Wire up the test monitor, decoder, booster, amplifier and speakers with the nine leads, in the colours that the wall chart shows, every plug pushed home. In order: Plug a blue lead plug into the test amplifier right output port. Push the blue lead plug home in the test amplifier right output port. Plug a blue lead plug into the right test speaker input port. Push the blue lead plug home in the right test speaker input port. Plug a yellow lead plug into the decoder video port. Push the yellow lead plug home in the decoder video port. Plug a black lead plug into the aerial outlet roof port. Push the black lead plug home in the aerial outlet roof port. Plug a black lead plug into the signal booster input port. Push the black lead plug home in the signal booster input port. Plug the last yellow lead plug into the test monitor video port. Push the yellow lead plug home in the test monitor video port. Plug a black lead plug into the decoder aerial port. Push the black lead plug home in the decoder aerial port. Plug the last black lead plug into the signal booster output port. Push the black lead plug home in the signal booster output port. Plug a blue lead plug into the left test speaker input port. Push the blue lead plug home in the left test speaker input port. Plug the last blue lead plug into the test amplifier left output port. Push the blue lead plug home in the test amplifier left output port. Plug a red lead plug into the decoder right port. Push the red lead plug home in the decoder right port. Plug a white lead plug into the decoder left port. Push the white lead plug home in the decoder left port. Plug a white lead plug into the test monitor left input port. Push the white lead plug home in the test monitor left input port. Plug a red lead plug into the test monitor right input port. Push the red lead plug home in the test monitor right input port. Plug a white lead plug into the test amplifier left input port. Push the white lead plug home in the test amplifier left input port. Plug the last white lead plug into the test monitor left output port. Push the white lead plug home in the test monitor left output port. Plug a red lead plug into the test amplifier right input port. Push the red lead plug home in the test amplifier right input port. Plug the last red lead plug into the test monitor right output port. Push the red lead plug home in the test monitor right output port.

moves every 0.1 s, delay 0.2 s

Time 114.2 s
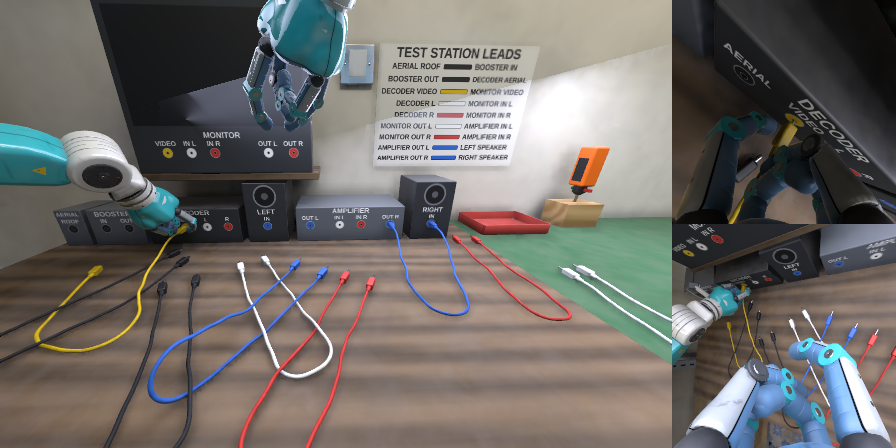C520 R487493326455575548551566445000t500516597i515500623m500484573r485500623e583452292 L414548370497576565497435576000t500484597i517500623m500516573r483500623e381493273 E500520

hold
Lr501500500
hold
L500498498
L500498493
L500499488499500500500
L500500488
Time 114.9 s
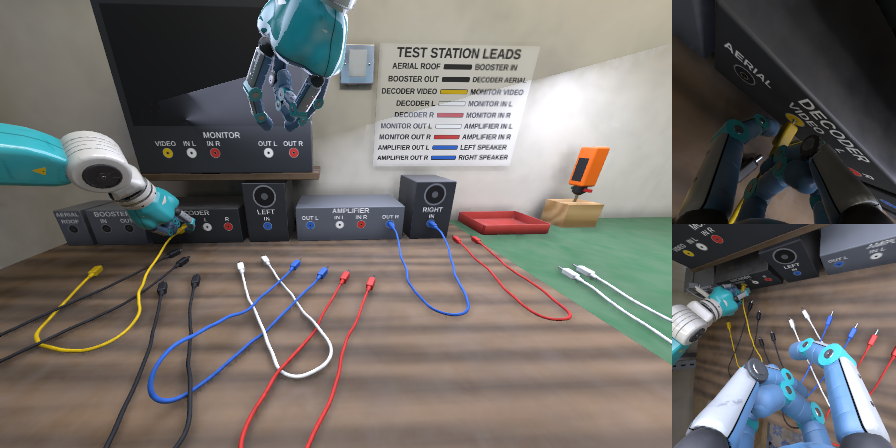C520 R487493326455575548551566445000t500516597i515500623m500484573r485500623e583452292 L414548370497576565497435576000t500484597i515500623m500516573r485500623e381493272 E500520

L501500491
L500500495
hold
hold
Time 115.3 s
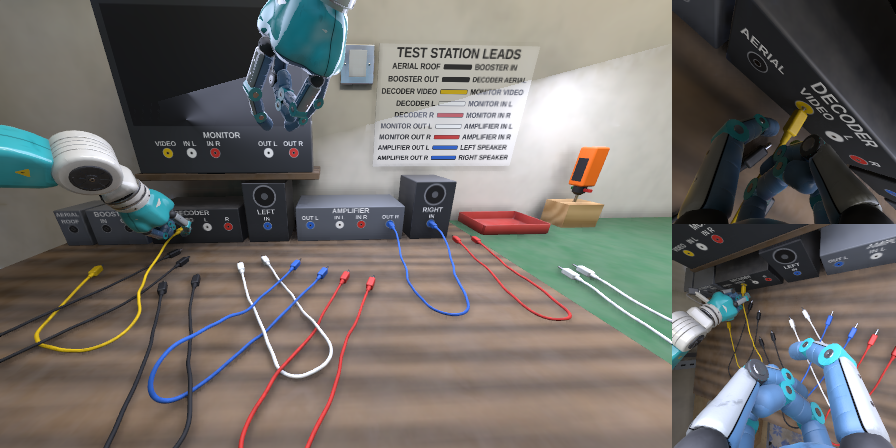C520 R487493326455575548551566445000t500516597i515500623m500484573r485500623e583452292 L414548366497576565497435576000t500484597i515500623m500516573r485500623e379493271 E500520

hold
Li486500495r515500493
Li483500491r518500490
Li483500490r517500490
Li483500488r517500488
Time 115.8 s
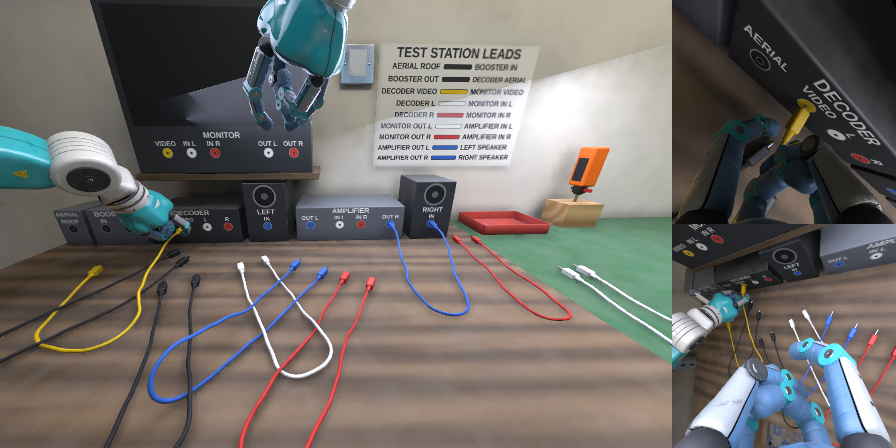C520 R487493326455575548551566445000t500516597i515500623m500484573r485500623e583452292 L414548365497576564497435576000t500484597i509500621m500516573r492500620e379493271 E500520

Li483500488
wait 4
L500499501
L500500504
L500499506
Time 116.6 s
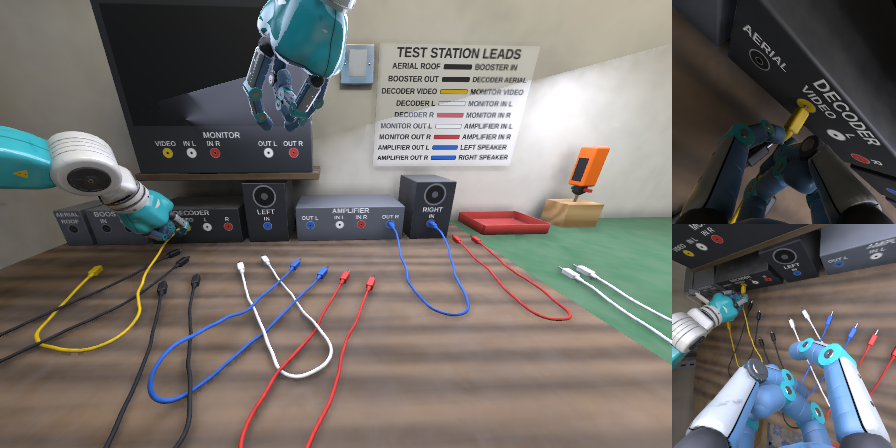C520 R487493326455575548551566445000t500516598i515500623m500484573r485500623e583452292 L414549366497576564497436576000t500484597i508500620m500516573r493500619e379493271 E500520

L499498508
L499497511
L500497513
L500496514
